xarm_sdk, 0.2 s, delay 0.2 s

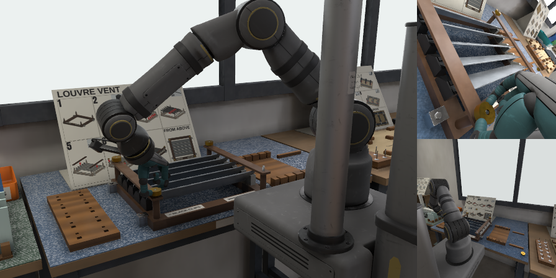R 283 319 79, 0 0 -100, 40 -92 0, 12, tips 13 22 91, 14 56 92, 6 38 53. Base. Camera -466 625 421, 83 -49 -26, -51 -86 -1
arm.set_servo_cartesian([282.7, 319.2, 79.1, 179.9, -0.1, 23.6])
arm.set_gripper_position(126)
arm.move_thumb(12.8, 22.5, 90.7)
arm.move_index(14.3, 56.5, 91.7)
arm.move_middle(5.5, 37.6, 53.0)
base.move(0.0, 0.0, 0.0)

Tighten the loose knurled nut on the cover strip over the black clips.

arm.set_servo_cartesian([282.3, 320.1, 78.6, 179.8, -0.1, 7.4])
arm.set_gripper_position(0)
arm.move_thumb(16.7, 40.8, 81.4)
arm.move_index(18.3, 39.0, 81.6)
arm.move_middle(5.6, 37.7, 53.0)
base.move(0.1, 0.0, 0.0)
